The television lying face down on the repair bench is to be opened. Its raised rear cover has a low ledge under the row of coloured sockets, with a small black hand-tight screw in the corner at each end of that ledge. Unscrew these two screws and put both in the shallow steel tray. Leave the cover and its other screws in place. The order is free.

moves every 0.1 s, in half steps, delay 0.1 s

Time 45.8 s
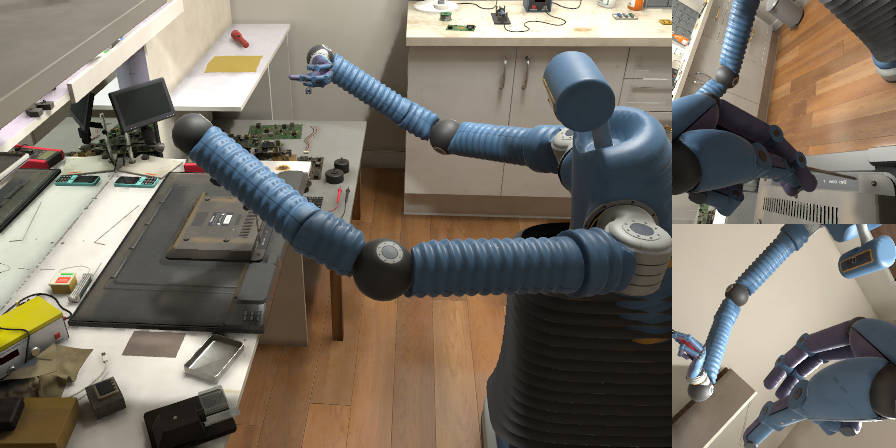C532 R473670721440486421580500440035t515517644i524566642m507566642r492532570e589734760 L448697588494598518413504451000t515453643i523463641m505455642r491464558e524684508

R503494496 L502494502498530500500e502438549
L501498504498530500500e510418550
Re493504493 L500496500500524502500e512416549
R502496498 L498492498500514502500
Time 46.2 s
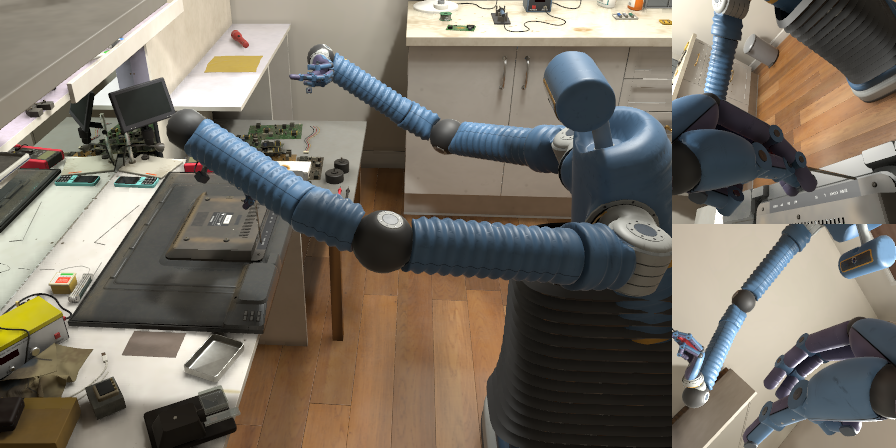C532 R473670721440486421580500439035t515517644i524566642m507566642r492532570e589734760 L448697590499598518404504471000t515453643i523463641m505455642r491464558e526667515

hold
hold
L503498496t496476492m499521487
hold
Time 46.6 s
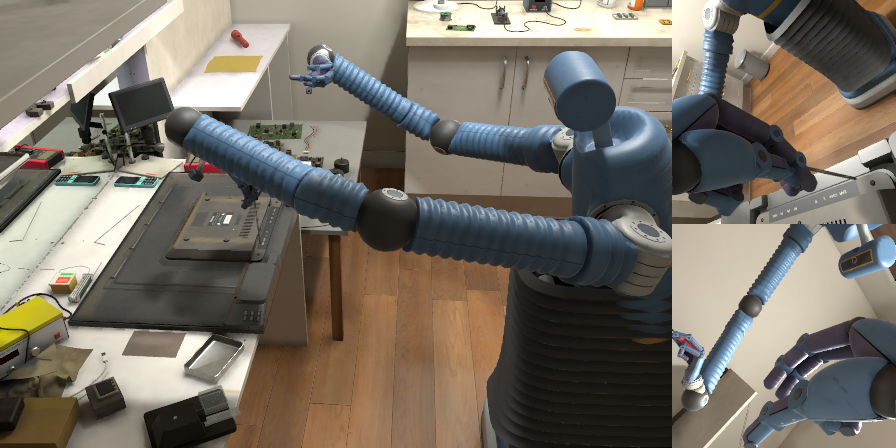C532 R473670721440486421580500440035t515517644i524566642m507566642r492532570e589734760 L447697589499598518403504475000t515453643i523463641m505455642r491464558e527666516

R502494498
hold
hold
L501504494500500502500e495502515
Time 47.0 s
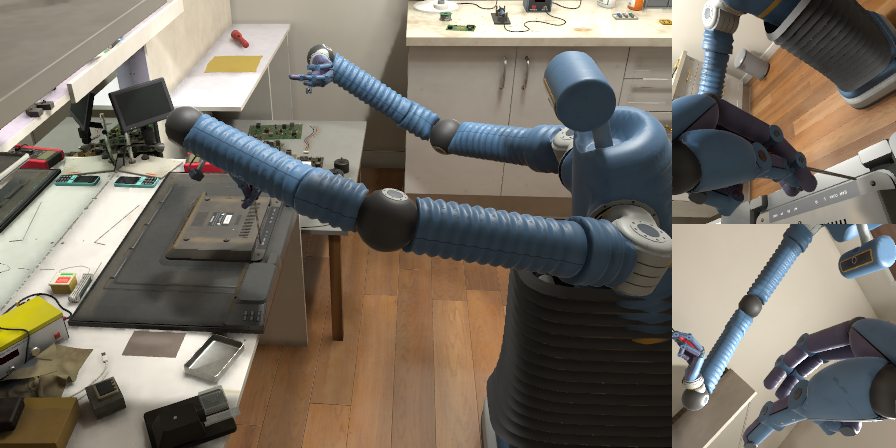C532 R473670721440486421580500439035t515517644i524566642m507566642r492532570e589734760 L448697589499598518403504475000t515453643i523463641m505455642r491464558e527666516

L501508492
L502508490499498504500
L502512490497498504500
R502496498
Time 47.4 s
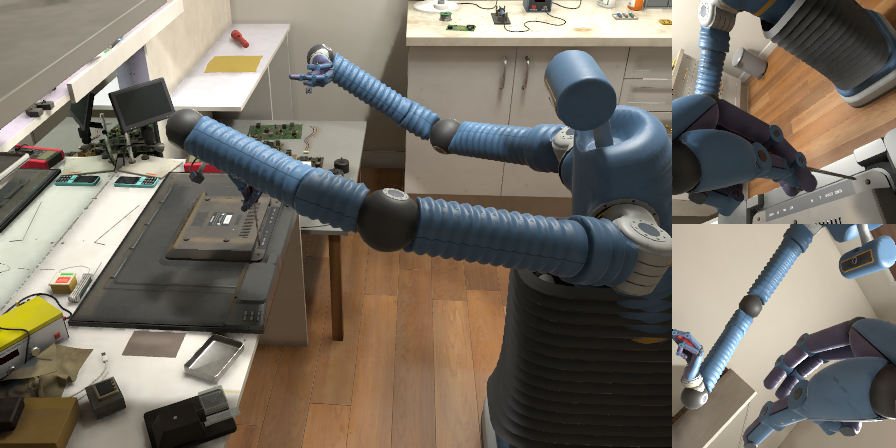C532 R473670721440486421580500440035t515517644i524566642m507566642r492532570e589734759 L447699588497598517404502474000t515453643i523463641m505455642r491464558e527665513

L502500498
L502496498
hold
hold
L502504498
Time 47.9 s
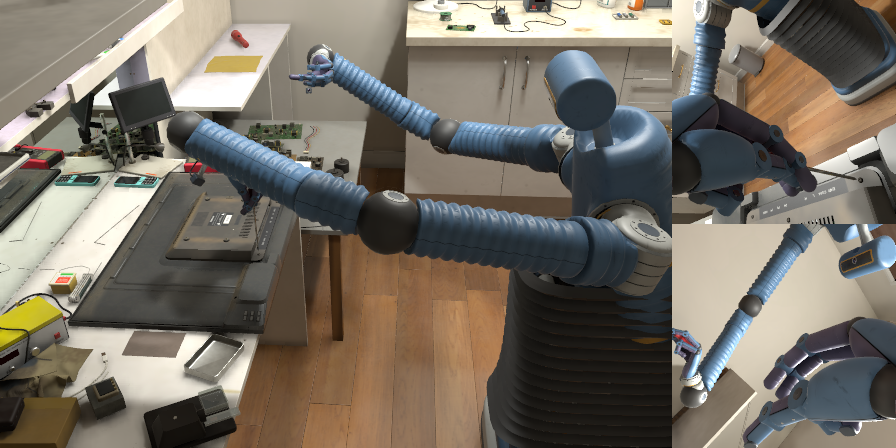C532 R473669721440486421580500440035t515517644i524566642m507566642r492532570e589733760 L447700588496599516404501474000t515453643i523463641m505455642r491464558e527666513

L502510498500500502500
L502510498
L503506496
L503502496
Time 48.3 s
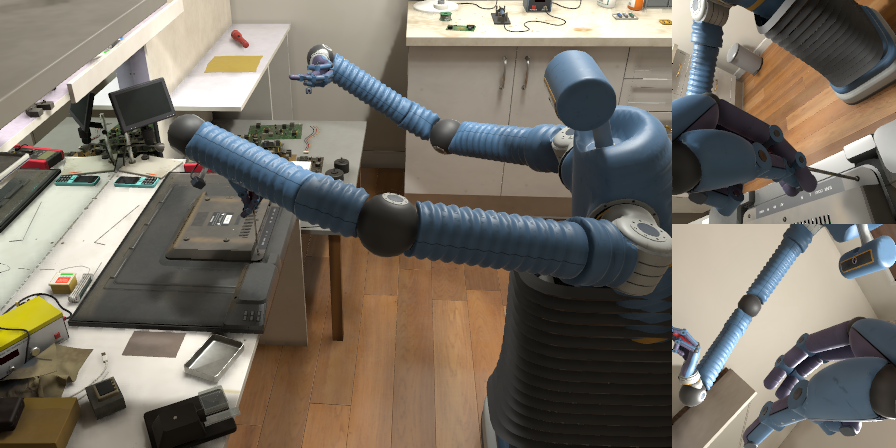C532 R473670721440486421580500440035t515517644i524566642m507566642r492532570e589733760 L447702588496599516404500474000t515453643i523463641m505455642r491464558e527667512

L503502496t495476492
L503504496500492500500
L503504496500484500500
Re493504495 L503504492500474500500e503504480
